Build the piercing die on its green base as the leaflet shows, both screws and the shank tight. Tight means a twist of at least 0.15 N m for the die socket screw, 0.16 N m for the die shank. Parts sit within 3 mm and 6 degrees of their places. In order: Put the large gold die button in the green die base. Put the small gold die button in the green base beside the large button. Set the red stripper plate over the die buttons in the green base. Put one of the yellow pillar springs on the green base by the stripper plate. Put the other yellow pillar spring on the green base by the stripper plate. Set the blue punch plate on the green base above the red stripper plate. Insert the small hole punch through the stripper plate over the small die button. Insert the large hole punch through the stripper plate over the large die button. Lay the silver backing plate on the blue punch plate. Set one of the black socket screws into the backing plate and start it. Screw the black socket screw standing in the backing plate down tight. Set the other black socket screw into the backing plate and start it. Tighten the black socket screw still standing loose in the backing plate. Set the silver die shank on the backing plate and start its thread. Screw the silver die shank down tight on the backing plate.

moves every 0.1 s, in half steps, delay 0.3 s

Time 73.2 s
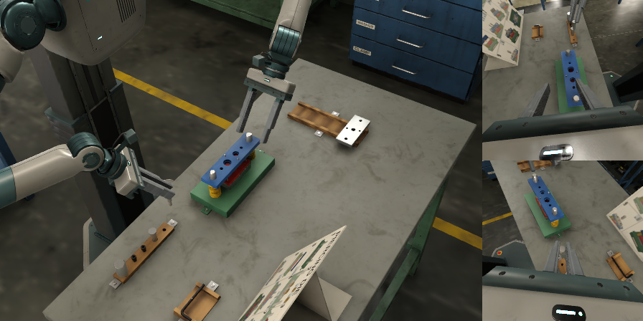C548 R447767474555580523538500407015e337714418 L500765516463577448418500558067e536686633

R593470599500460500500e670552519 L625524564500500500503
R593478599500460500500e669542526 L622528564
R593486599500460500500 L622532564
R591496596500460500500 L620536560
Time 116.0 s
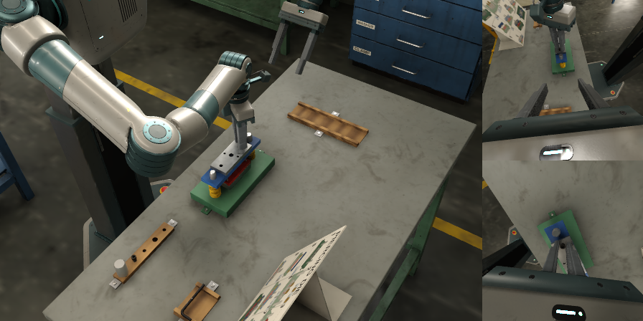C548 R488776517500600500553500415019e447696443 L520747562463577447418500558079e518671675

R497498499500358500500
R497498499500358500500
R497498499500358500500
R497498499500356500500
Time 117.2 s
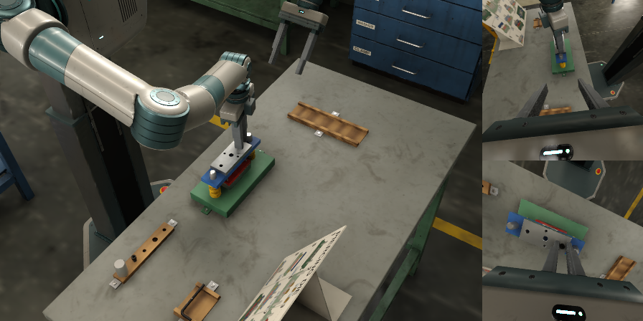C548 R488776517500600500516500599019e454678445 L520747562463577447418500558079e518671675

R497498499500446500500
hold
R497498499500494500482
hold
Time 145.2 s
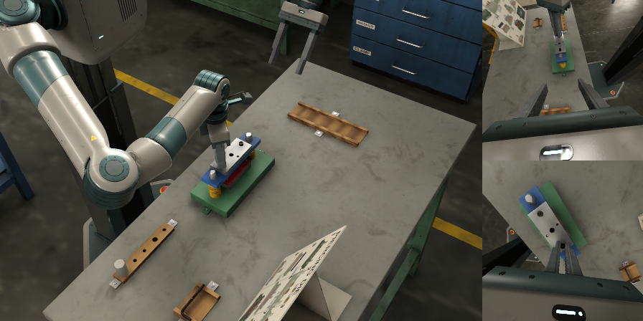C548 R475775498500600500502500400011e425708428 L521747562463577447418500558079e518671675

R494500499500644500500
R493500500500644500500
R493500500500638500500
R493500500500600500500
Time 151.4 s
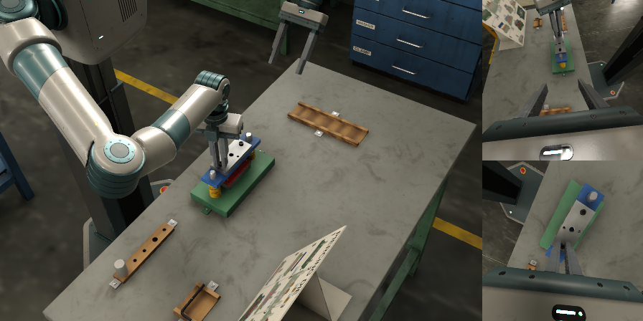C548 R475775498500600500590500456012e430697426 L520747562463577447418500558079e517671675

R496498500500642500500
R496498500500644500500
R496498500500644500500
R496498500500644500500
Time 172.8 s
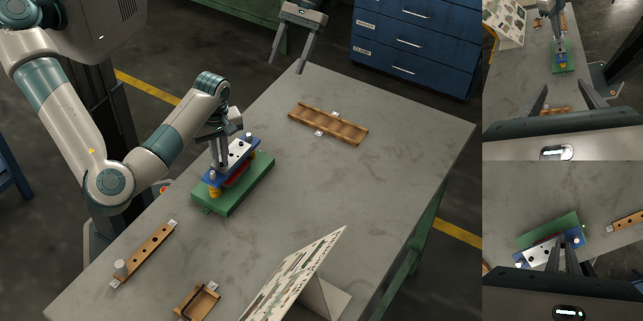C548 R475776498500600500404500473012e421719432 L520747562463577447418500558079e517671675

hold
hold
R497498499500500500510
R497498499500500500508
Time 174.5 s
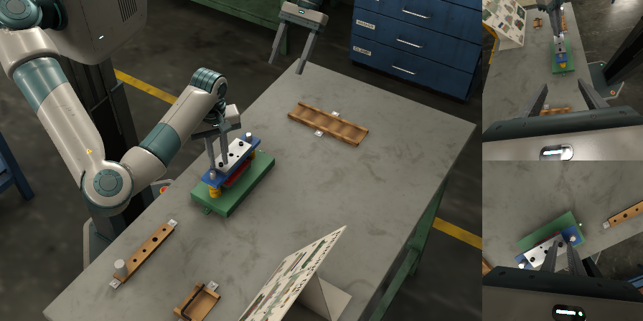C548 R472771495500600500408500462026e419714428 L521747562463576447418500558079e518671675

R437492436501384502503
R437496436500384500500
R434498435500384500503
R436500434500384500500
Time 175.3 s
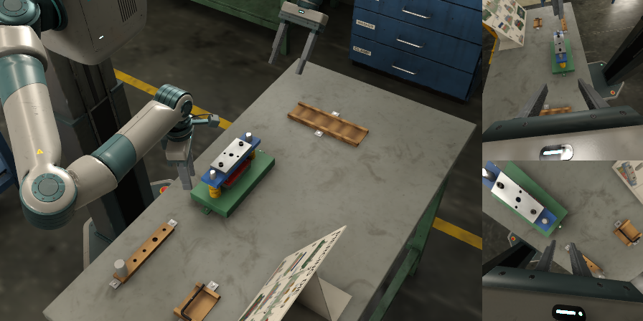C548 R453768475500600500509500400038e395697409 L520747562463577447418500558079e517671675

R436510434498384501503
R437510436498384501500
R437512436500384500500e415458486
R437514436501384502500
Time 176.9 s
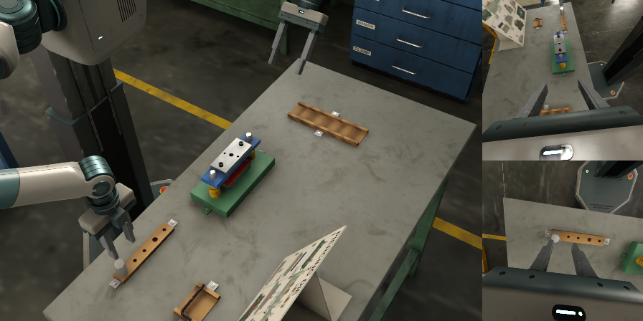C548 R414781433500600501548500588047e343677404 L520747562463577447418500558079e518671675

R497508499
hold
R498500501
hold
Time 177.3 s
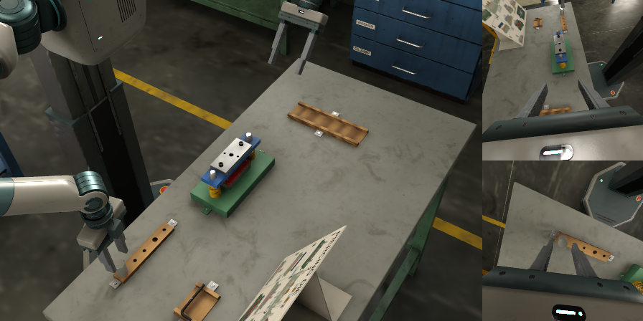C548 R412787431500600501535499594047e342678405 L520747562463577447418500558079e518671675

hold
hold
hold
R499498503
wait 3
R498514501
R499528503
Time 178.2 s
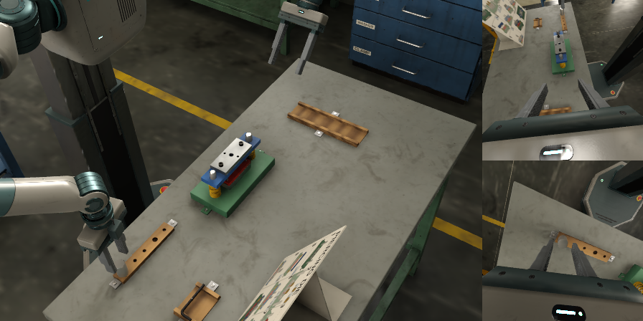C548 R412787431500600500535500594047e342678405 L520747562463577447418500558079e518671675

R499542503
R499544503
R498536501
R497526502
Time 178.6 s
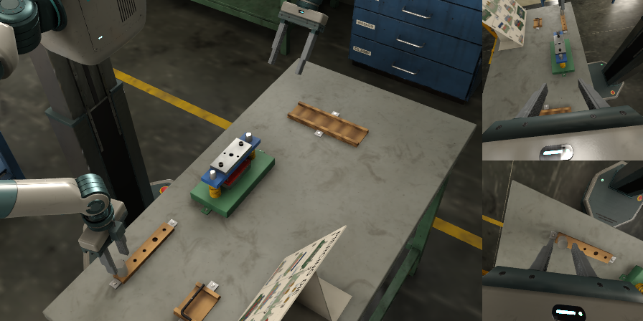C548 R412791431500600500535500594047e344680405 L520747562463577447418500558079e518671675

hold
hold
hold
hold
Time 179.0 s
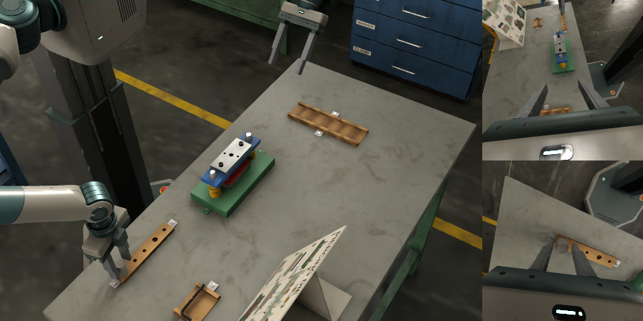C548 R412796431500600500535500594047e346682404 L520747562463577447418500558079e518671675

R498500501500500500470
hold
hold
R498498501
hold
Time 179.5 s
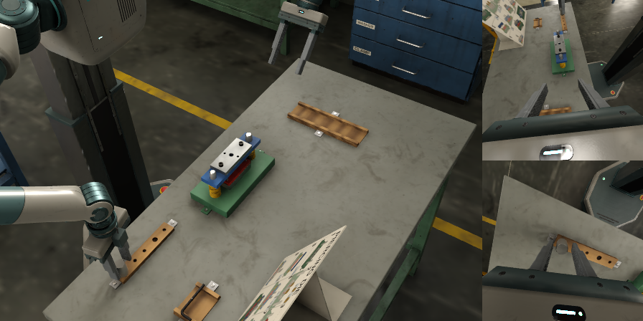C548 R412796431500600500535500594029e346682404 L520747562463577447418500558079e518671675

hold
R499478503500498500500
R503454508
R514420517500494500500
R525400531500490500500e507464493
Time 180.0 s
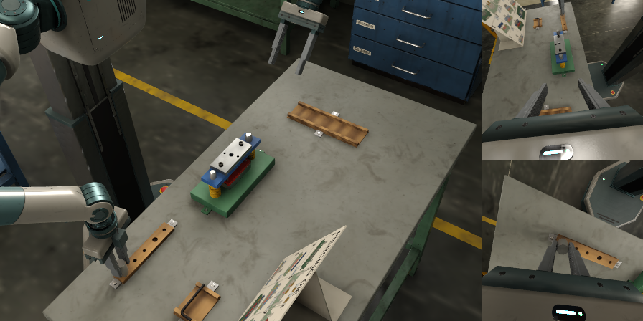C548 R412796431500600500535500594029e346682404 L520747562463577447418500558079e518671675

R541392549500482500500
R556398564500476500500
R569410577500470500500
R576422584500468500500
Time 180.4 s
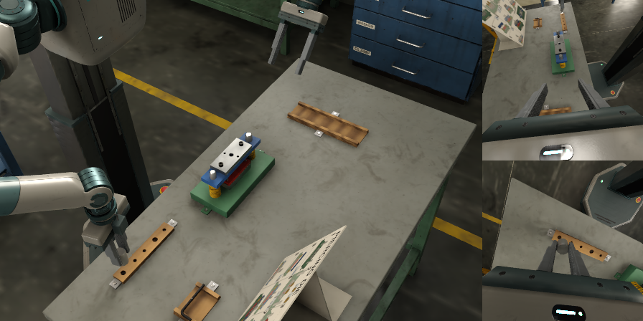C548 R415782435500600500530500595029e346677404 L520747562463577447418500558079e518671675

R579434592500466500500
R582442597500464500500
R583450599500464500500e655492504
R587454601500462500500e660490511
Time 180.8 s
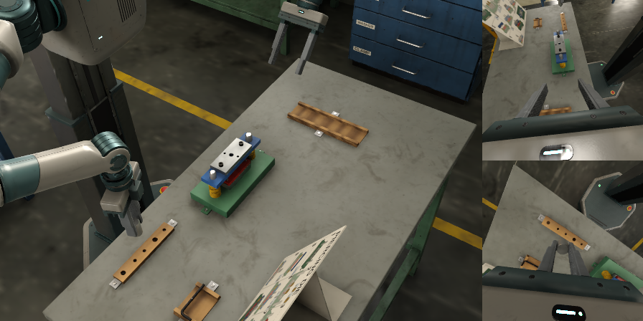C548 R428769448500600500513500599029e361676401 L520747562463577447418500558079e518671675

R587462601500462500500e662490522
R590466602500462500500e662494533
R590472602500462500500e659494543
R591474603502462499500e654492553
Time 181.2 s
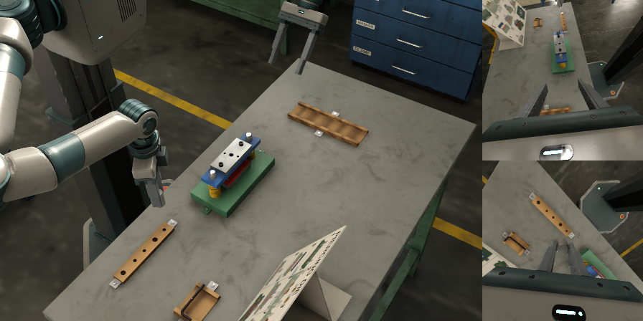C548 R442762464500600500492500600029e387675403 L520747562463577447418500558079e518671675

R589480604502462499500e646494560
R589486604502462499500e639496567
R588492603502462499500
R590498602501462497500
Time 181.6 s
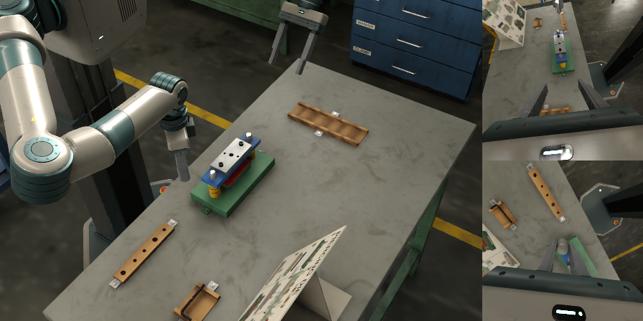C548 R457758480499600500471500596029e412674411 L520747562463577447418500558079e518671675

R586508599499462498500
R580520594499464498500
R563536576502472499500
R544548553502480499500
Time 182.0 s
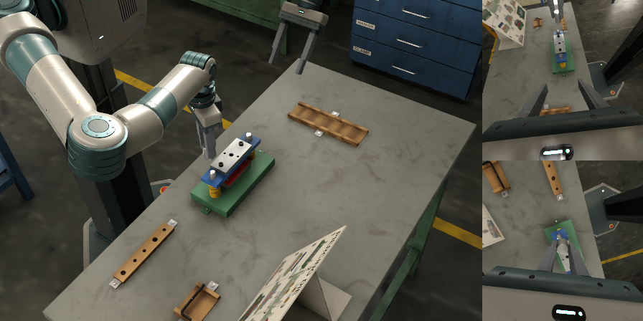C548 R472758497499600500451500587029e434674423 L521747562463577447418500558079e517671675

R522548526
R508538509
hold
R497508499
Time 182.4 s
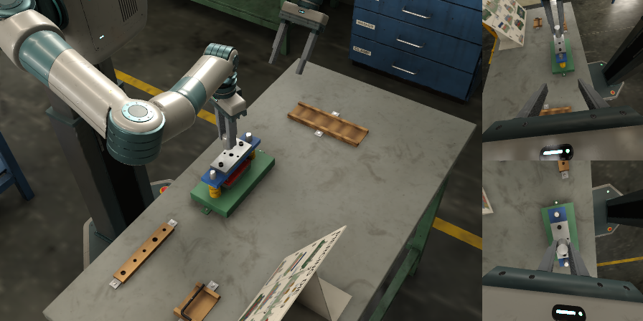C548 R481765508499600500440500580029e444679433 L521747562463577447418500558079e518671675

hold
hold
hold
hold
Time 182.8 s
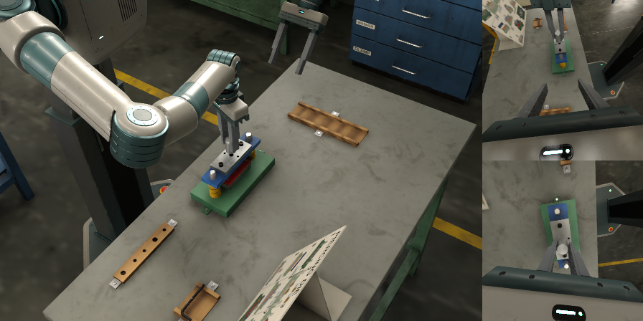C548 R482768508500600500439500580029e444681434 L520747562463577447418500558079e518671675

hold
hold
R494496499
hold
hold
R496496498
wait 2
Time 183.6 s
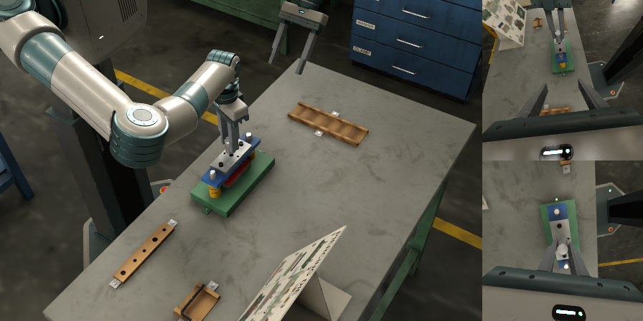C548 R481768508500600500440500580029e444681434 L520747562463577447418500558079e517671675

hold
R497504499
R496510498
R494514499
R496512500
R497508499
hold
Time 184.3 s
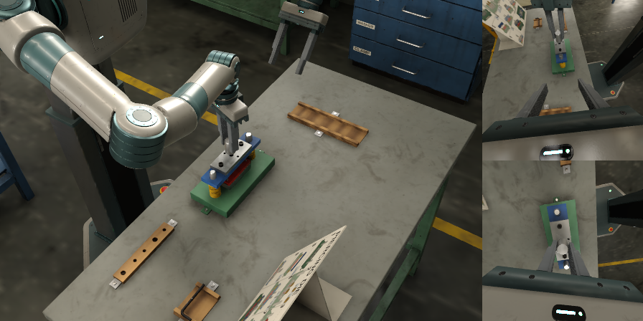C548 R481769507500600500440500580029e444682434 L520747562463577447418500558079e518671675

hold
R496500500499544498500
R496500500499588498500
R496500500499626498500
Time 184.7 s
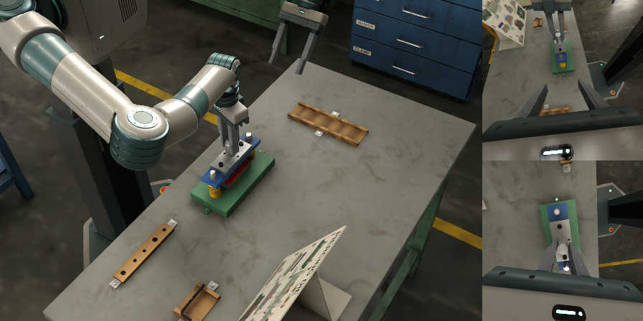C548 R481770507499600500440500580029e444683434 L521747562463577447418500558079e518671675

R496500500500638500500
R496500500500642500500
R496500500500644500500
R496500500500644500500
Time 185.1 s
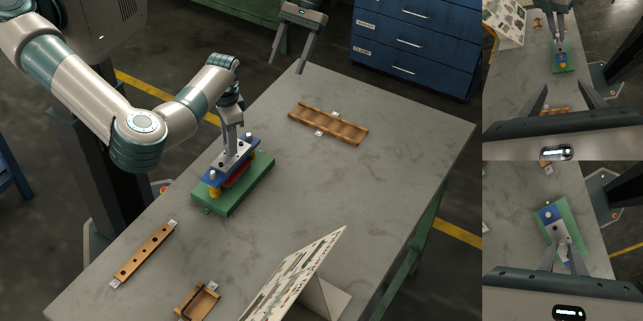C548 R481770508500600500482500598029e442687434 L520747562463577447418500558079e518671675

R496500500500644500500
R497500499500644500500
R497500499500644500500
R497500499500644500500
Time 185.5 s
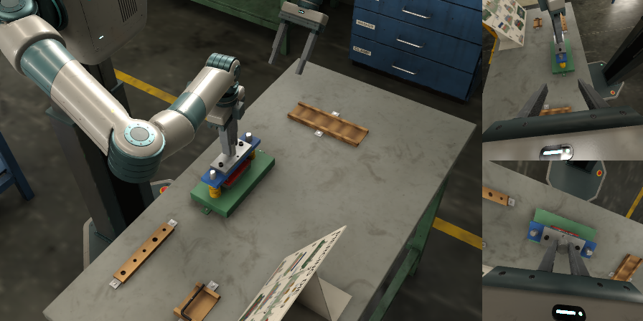C548 R481770508500600500558500581029e440694434 L520747562463577447418500558079e517671675

R497500499498644501500
R497500499498644501500
R497500499500644500500
R497500499500644500500
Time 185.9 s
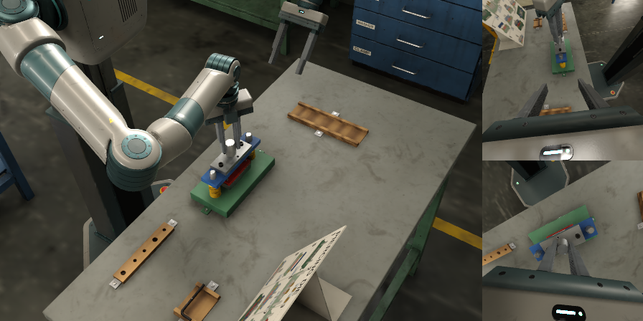C548 R481770508500600500599500514029e437702435 L520747562463577447418500558079e517671675

R497500499500642500500
R496500498500642500500
R496500498500642500500
R496500498500644500500
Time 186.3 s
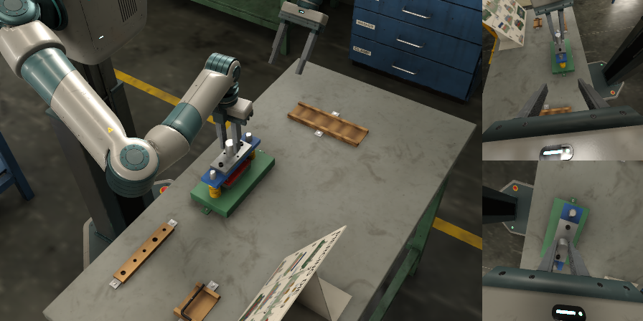C548 R482770508500600500579500438029e434709437 L520747562463577447418500558079e518671675

R496500498500644500500
R496500498500644500500
R496500498500644500500
R496500498500644500500
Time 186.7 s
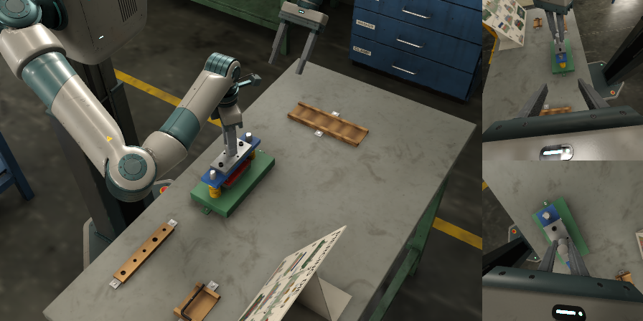C548 R482770507500600500510500401029e432718440 L521747562463577447418500558079e518671675

R494500499502642499500
R494500499502642499500
R494498499502636499500
R494498499500598500500e488536529
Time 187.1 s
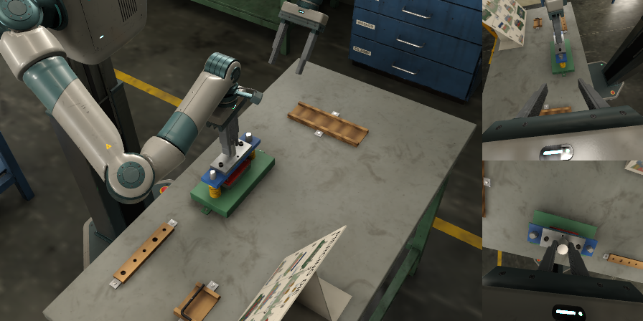C548 R481770507500600500435500424029e428727445 L520747562463577447418500558079e518671675

R494500499500556500510
R494500499500522500507
R497500499502498499500e505490492
R501498502502456499500e524438453
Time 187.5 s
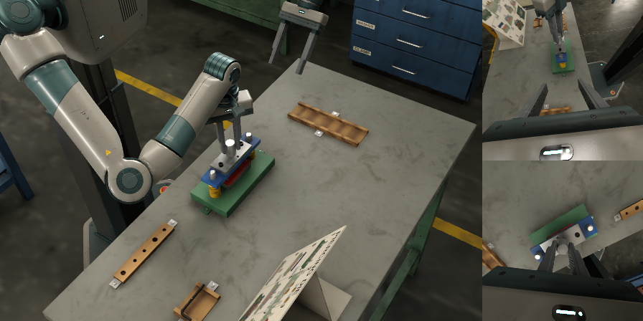C548 R481770507500600500402500482031e426734451 L521747562463577447418500558079e518671675

R501498502500410500500e545376418
R499498498500378500500e554344410
R496498498501364502500
R495498496501358502500e529402457
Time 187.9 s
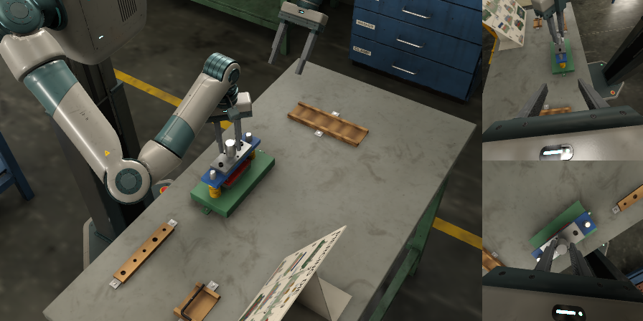C548 R481770508500600500403500475036e429727445 L520747562463577447418500558079e518671675

R494496499503356501500
R494496499503356501500
R497498499501358502500
R497498499500358500500
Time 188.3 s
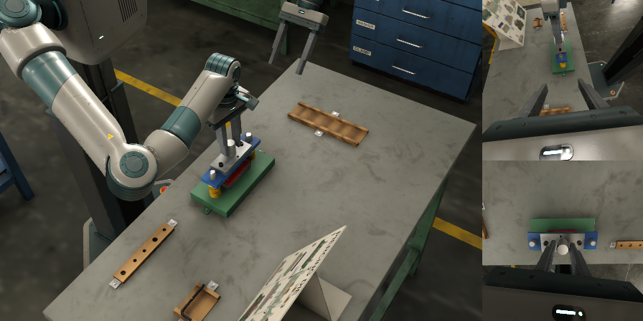C548 R482771507500600499446499416036e435708437 L521747562463577447418500558079e518671675

R498498501500358500500
R497498499502356499500
R496498500501356502500
R496498500500356500500
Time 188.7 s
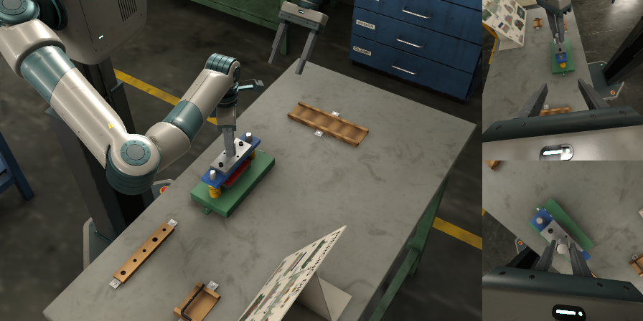C548 R481770507500600500523500403036e438701435 L520747562463577447418500558079e518671675

R497498499500358500500e518454498
R497498499500358500500
R497498499500358500500
R497496499500356500500
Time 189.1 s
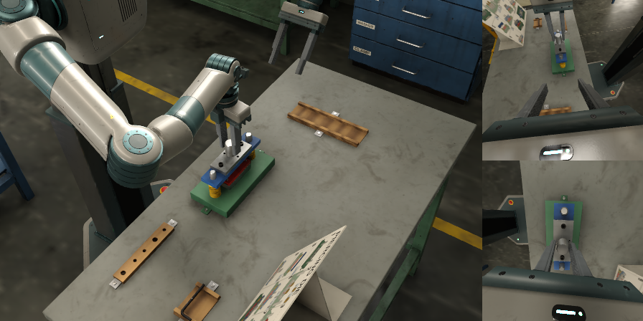C548 R481770508500600500587500450036e440693434 L520747562463577447418500558079e518671675

R496498500501356502500
R496498500501356502500
R497498499500358500500
R497498499500358500500e515458505
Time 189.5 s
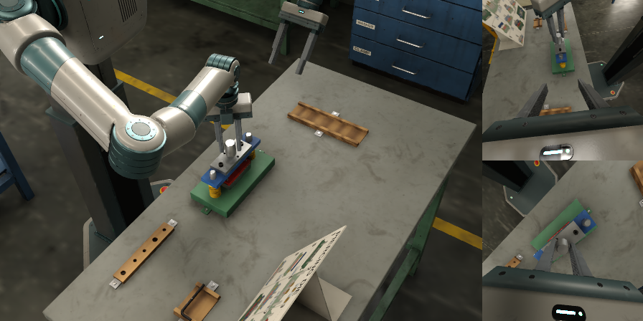C548 R481770507500600500596500528036e442687434 L520747562463577447418500558079e518671675

R496498498500358500500
R497498499500358500500
R497498499500358500500
R497498499500356500500
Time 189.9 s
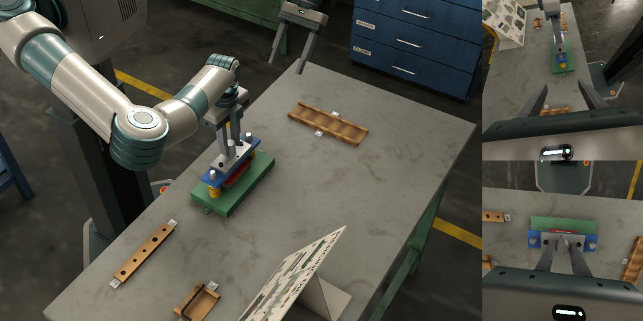C548 R481770508500600500547500588036e445680434 L520747562463577447418500558079e518671675

R497498499500364500500
R497498499500402500500
R497498499500444500500
hold
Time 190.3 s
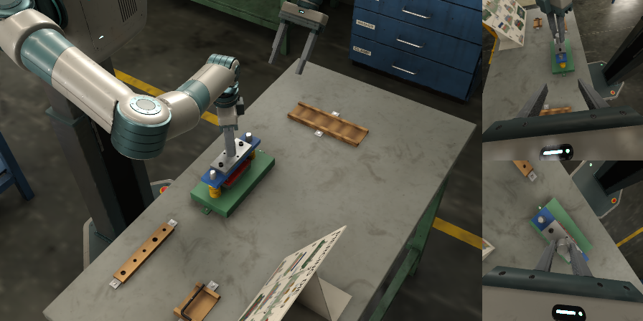C548 R481770508500600500469500595036e446675435 L520747562463577447418500558079e518671675

R496498498500494500482
hold
hold
hold
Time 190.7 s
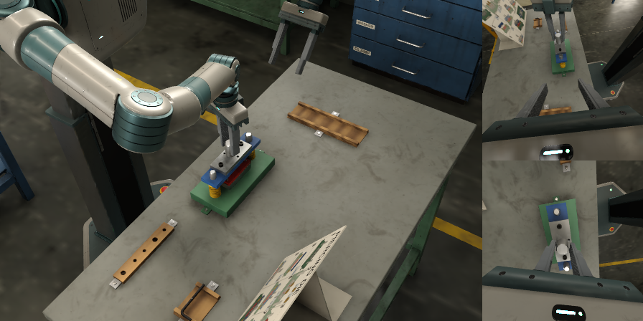C548 R481770508500600500439500579036e447673436 L520747562463577447418500558079e518671675

hold
hold
R496498500500546500500
R496498500500590500500
R496498500500626500500e492526495
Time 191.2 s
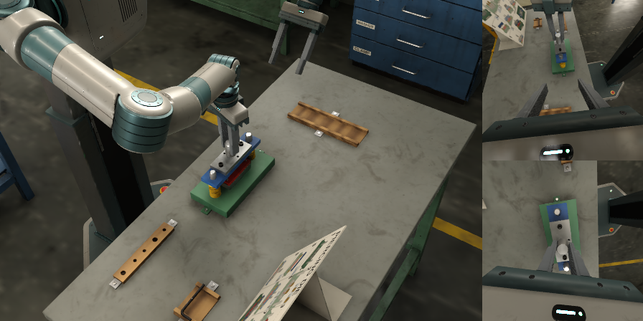C548 R481770507500600500439500579029e447673435 L520747562463577447418500558079e518671675

R497498499500638500500
R497498499500642500500
R497498499500642500500
R497498499500642500500
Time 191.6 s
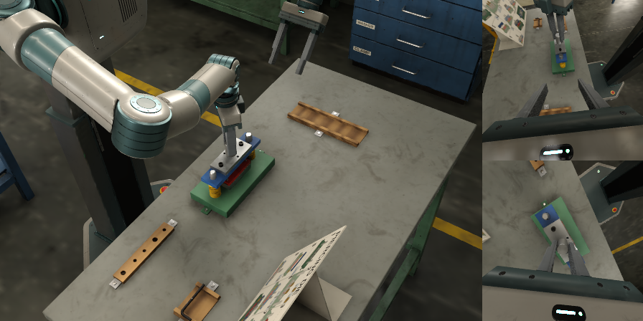C548 R481770507500600500492500600029e446677435 L521747562463577447418500558079e518671675

R497498499500642500500
R496498498500644500500
R496498498500644500500
R496498498500644500500e490532499
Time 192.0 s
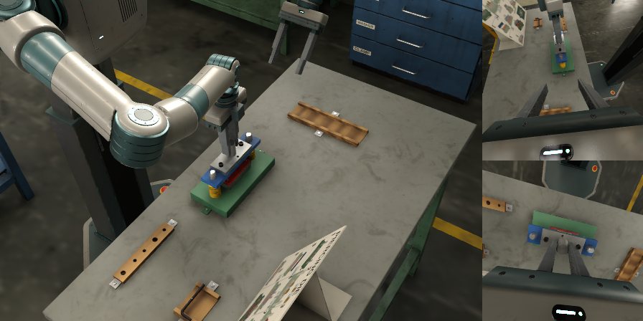C548 R481770508500600500566500575029e443683434 L520747562463577447418500558079e517671675

R496498498500644500500
R496498498500644500500
R494498499500642500500
R494498499500642500500
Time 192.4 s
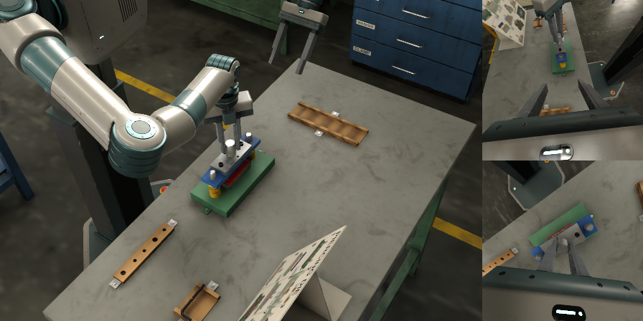C548 R481770508500600500600500504029e441689433 L521747562463577447418500558079e517671675

R494498499500642500500
R494498499500644500500
R494498499500644500500
R494498499500644500500
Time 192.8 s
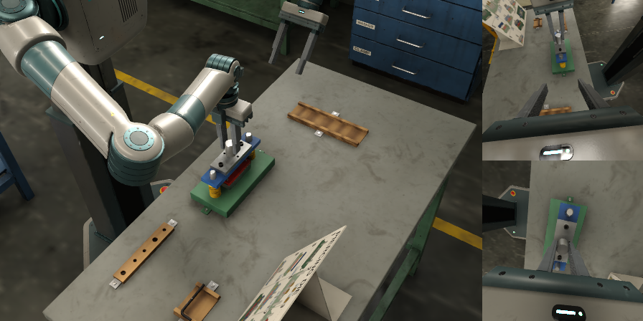C548 R482771508500600500572500431029e439696434 L521747562463577447418500558079e517671675

R494498499500642500500
R494498499500642500500e486544511
R494498499500642500500
R494498499500644500500
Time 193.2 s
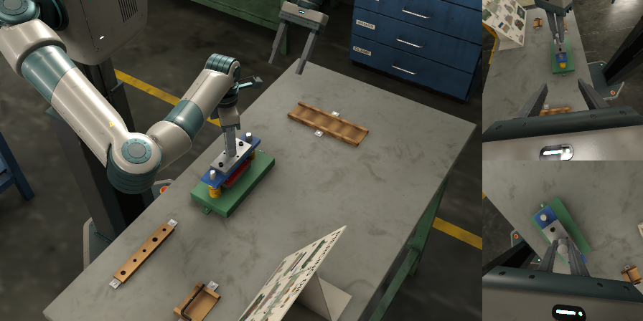C548 R482771507500600500500500400029e436704435 L521747562463577447418500558079e517671675

R496498500502644499500
R496498500502644499500
R496498500500636500500
R496498500500598500500
